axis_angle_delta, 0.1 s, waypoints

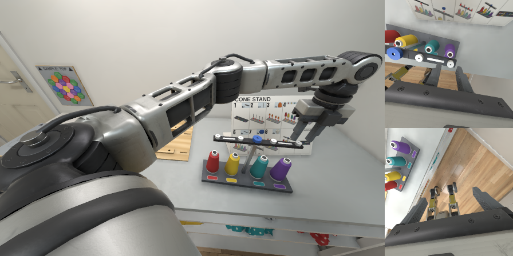R 374 -152 364, 0 0 -100, 0 -100 0, 110. L 567 69 245, 0 0 -100, 66 -75 0, 35. Base. Head 49 38. Camera 96 65 524, 51 60 -62, 76 -65 0

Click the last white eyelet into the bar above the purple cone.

right position: 0.0 0.0 0.0
left position: -3.0 0.7 1.8; rotation: -0.92 -0.21 0.33 0.2
base: 0.0 0.0 0.0
head: -0.4 0.0
